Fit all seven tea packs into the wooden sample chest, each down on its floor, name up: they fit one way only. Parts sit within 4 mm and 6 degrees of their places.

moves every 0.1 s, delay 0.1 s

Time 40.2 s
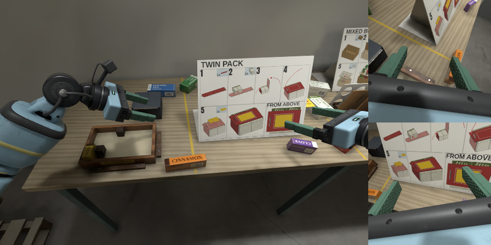C546 R584586332458544579588500547110e627602225 L475589343576557532539500408077e392593270 E500546

B511468472
B511465471
B511464470
B512463469
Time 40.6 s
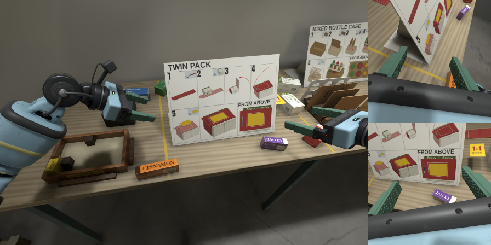C546 R584586332458544579588500547110e624602226 L475589343576557532539500408077e389593268 E500546

B513462468
B513461467
B513460466
B513460465
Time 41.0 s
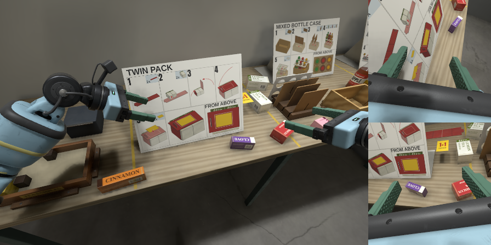C546 R584586332458544579588500547110e627602225 L475589343576557532539500408077e392593269 E500546

B513460466
B513460466
B513459466
B512460466
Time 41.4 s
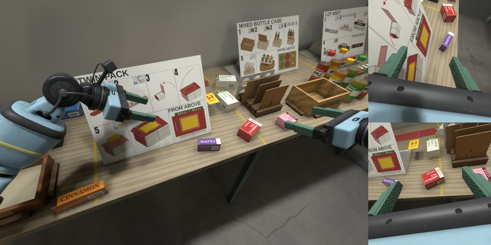C546 R584586332458544579588500547110e624602226 L475589343576557532539500408077e389593267 E500546

B512461467
B512462467
B512463468
B512464470
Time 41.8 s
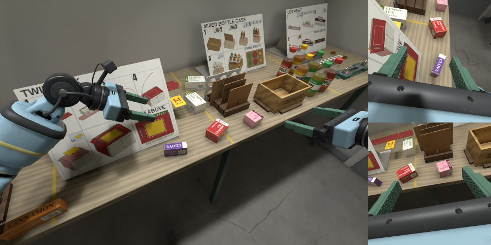C546 R584586332458544579588500547110e627602225 L475589343576557532539500408077e392593269 E500546

B512466471
B511467472
B510469474
B509471476
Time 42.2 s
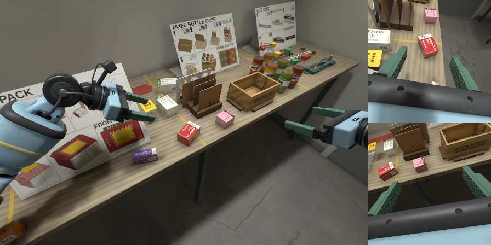C546 R584586332458544579588500547110e625602226 L475589343576557532539500408077e389593268 E500546

B509474477
B508476479
B507479482
B506481484
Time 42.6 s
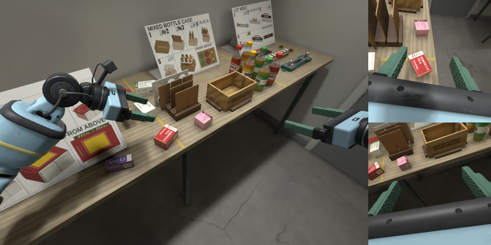C546 R584586332458544579588500547110e626602225 L475589343576557532539500408077e391593269 E500546

B506484486
B505487488
B504489491
B502492494
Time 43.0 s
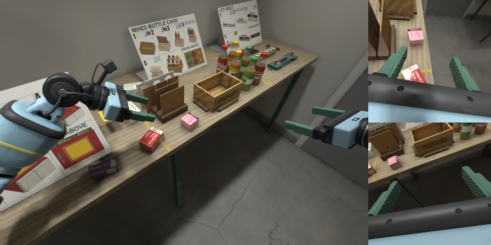C546 R584586332458544579588500547110e626602225 L475589343576557532539500408077e390593269 E500546

B501496496
hold
hold
hold
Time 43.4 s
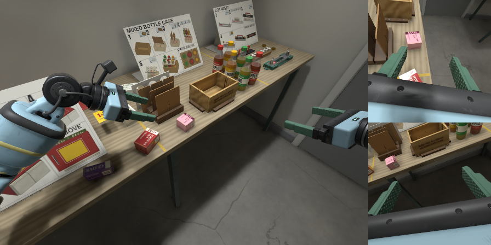C546 R584586332458544579588500547110e626602225 L475589343576557532539500408077e391593270 E500546

hold
L502501501500499500500
L509508508500496500500
L517516516500492499500
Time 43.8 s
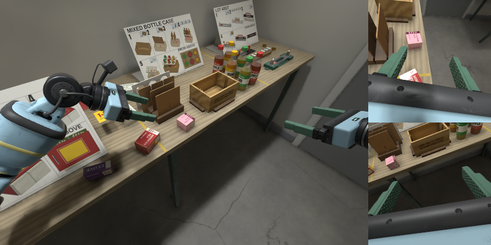C546 R584586332458544579588500547110e626602225 L476590344575557533540500409077e391593270 E500546

L525524522500488499500
L529528525500485499500
L530531526500485499500
L528532526501485499500
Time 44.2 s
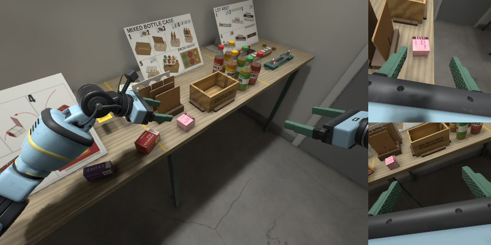C546 R584586332458544579588500547110e626602225 L487600353569556546556499417077e400598272 E500546

L525531524501486499500
L522528520500488499500
L518523515500491500500
L512517511501493500500
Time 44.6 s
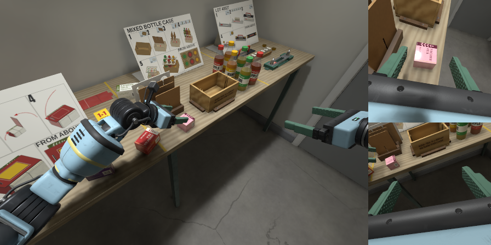C546 R584586332458544579588500547110e626602225 L497612362560555558570499429077e414604273 E500546

L506508506
hold
hold
hold
L505506506499500500500
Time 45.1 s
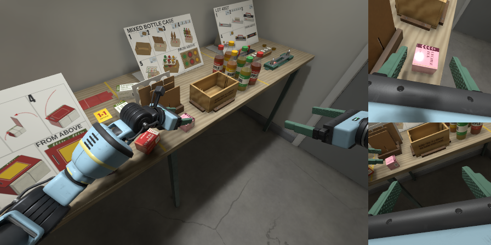C546 R584586332458544579588500547110e626602225 L500615365558554562573500432077e419606273 E500546

L509511512499500500495
L511514513
L508515510500501501493
L505515506
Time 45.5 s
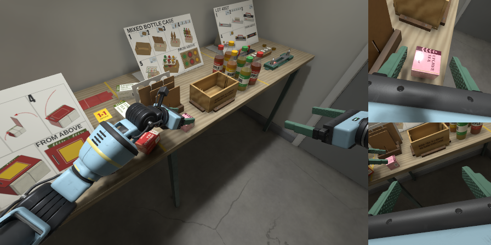C546 R584586332458544579588500547110e626602225 L503619368558554561573500432077e423605275 E500546

L503513504500500500500
L502509502
L500504500500500500496
L500501500
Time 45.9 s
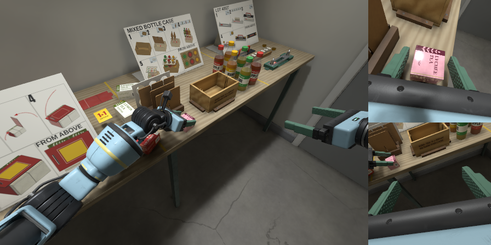C546 R584586332458544579588500547110e626602225 L504625370558555561572500431070e426605276 E500546

hold
L500500500
L500500500500500500486
hold
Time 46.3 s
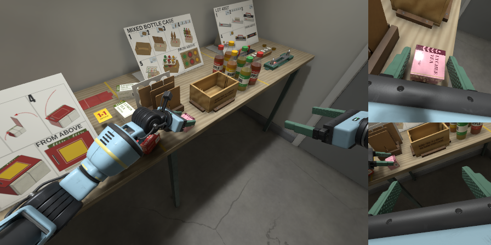C546 R584586332458544579588500547110e626602225 L504625370558555561572500431066e426605276 E500546

hold
hold
L500498500
L499486499
L496473498
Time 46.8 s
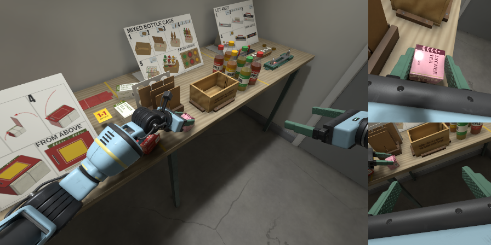C546 R584586332458544579588500547110e626602225 L504625370558555560572500431054e426605276 E500546

L486468492500498500500
L474470485500496500500
L464477478500494500500
L459482475500494500500
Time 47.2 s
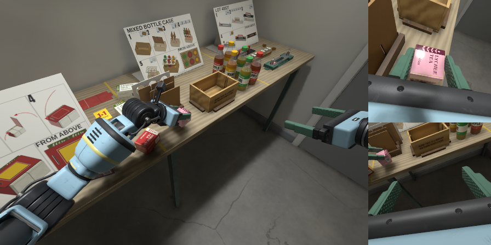C546 R584586332458544579588500547110e626602225 L498613367556555562575500433054e419604275 E500546

L457486473500493500500
L455487473500493500500
L455489472500493500500
L456490472500493500500
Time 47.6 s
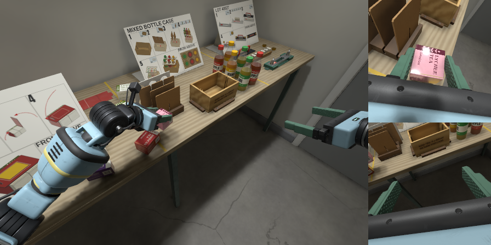C546 R584586332458544579588500547110e626602225 L478605354548555568582500442054e401607263 E500546

L456491472500493500500
L456493473500494501500
L458494474500494501500
L462496476500494500500
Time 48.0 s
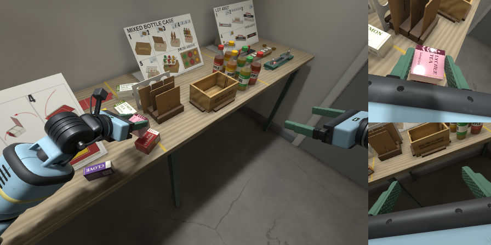C546 R584586332458544579588500547110e626602225 L459601342541554573587500451054e386605249 E500546

L471498482500495500500
L479499487500497500500
L489499494
L496500498
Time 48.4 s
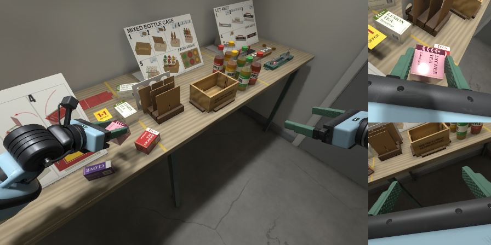C546 R584586332458544579588500547110e626602225 L448600336537554576590500456054e379602242 E500546

hold
hold
hold
B498503506
B494506517
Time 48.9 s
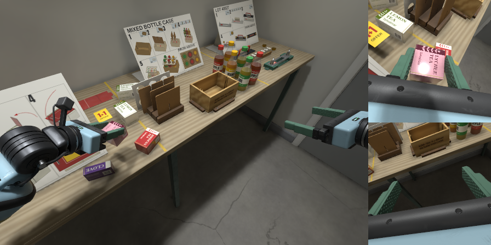C546 R584586332458544579588500547110e626602225 L447600335537554575590500456054e378602241 E500546

B490511530
B486515541
B483518551
B480521560
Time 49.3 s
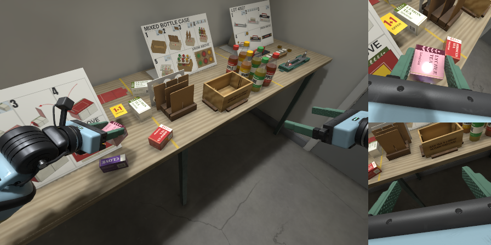C546 R584586332457544579588500547110e626602225 L447601335537554575590500456054e378602240 E500546

B477523568
B475525573
B474526576
B474526578
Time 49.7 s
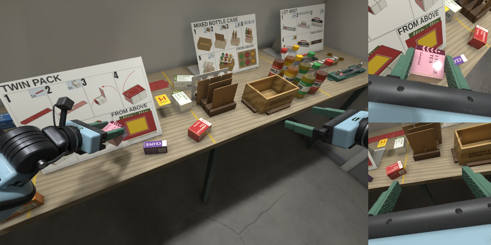C546 R584586332458544579588500547110e624602227 L447601335537554575590500456054e376602236 E500546

B474526577
B475525574
B476524569
B478522563
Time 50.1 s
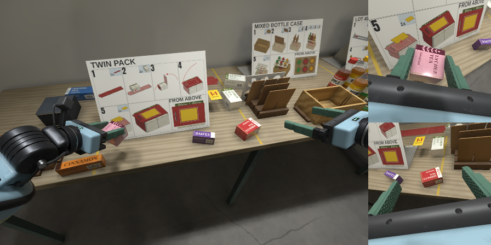C546 R584586332458544579588500547110e627602225 L447601335537554575590499456054e379602241 E500546

B481519556
B485516545
B489512534
B493508522
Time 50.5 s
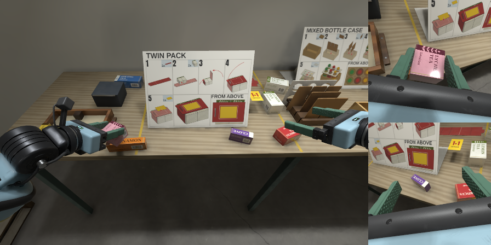C546 R584586332458544579588500547110e627602225 L447600335537554575590499456054e379602241 E500546

B497503510
hold
hold
hold
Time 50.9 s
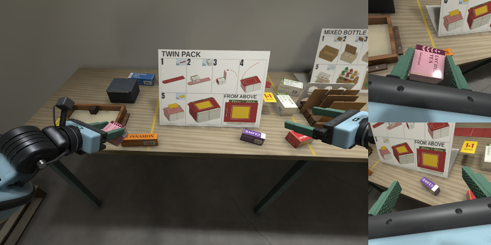C546 R584586332458544579588500547110e627602225 L447600335537554575590500456054e379602241 E500546

L500500500500499500500
hold
hold
hold
